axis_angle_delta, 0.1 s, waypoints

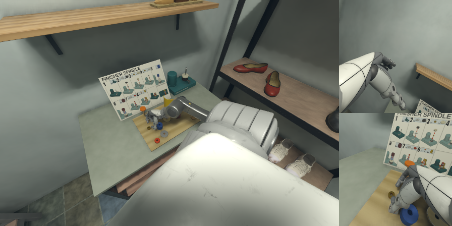R 454 -321 39, 11 45 -88, 97 -24 0, 19, tips 16 26 122, 17 75 124, 7 47 80, -11 43 71. L 505 107 561, 48 -77 -43, -88 -42 -23, 104, tips 9 10 133, 25 -112 135, 6 -113 135, -11 -113 131. Base. Head -53 50. Camera 100 -62 673, 38 -51 -77, -80 -60 0

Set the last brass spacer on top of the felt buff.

right position: 0.3 1.0 -2.2; rotation: -0.59 -0.31 -0.75 0.1; thumb: 0.0 0.0 0.1; index: 0.0 0.1 0.0; middle: -0.1 0.0 0.0; ring: 0.0 0.0 0.0
left position: 0.0 0.0 0.0; rotation: -0.60 -0.78 -0.17 0.1
base: 0.0 0.0 0.0
head: 0.7 -0.5
